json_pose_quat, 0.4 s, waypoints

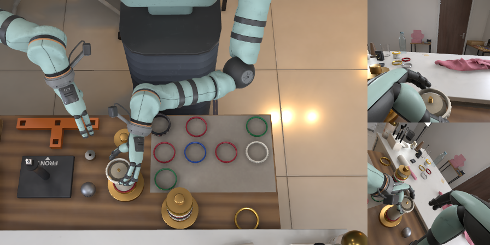R 445 -207 312, 0 0 -100, 94 34 0, 81, tips 13 -10 103, 18 89 104, 3 90 105. L 540 -140 165, 37 -65 -67, -90 -43 -8, 65, tips 13 -1 104, 18 -76 105, 4 -81 105. Base. Camera 848 33 1283, -37 0 -93, 1 100 0
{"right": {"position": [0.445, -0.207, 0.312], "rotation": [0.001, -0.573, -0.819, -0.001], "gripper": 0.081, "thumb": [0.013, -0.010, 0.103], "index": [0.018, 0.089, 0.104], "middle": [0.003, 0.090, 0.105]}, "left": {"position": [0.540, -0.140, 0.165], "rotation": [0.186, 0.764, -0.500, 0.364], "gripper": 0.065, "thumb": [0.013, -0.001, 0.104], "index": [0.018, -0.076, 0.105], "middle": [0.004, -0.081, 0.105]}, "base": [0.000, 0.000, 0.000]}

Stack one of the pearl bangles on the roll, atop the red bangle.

{"right": {"rotation": [0.000, -0.573, -0.820, 0.000]}, "left": {"position": [0.540, -0.140, 0.104], "gripper": 0.050, "thumb": [0.013, -0.003, 0.104], "index": [0.017, -0.076, 0.105], "middle": [0.004, -0.077, 0.105]}}
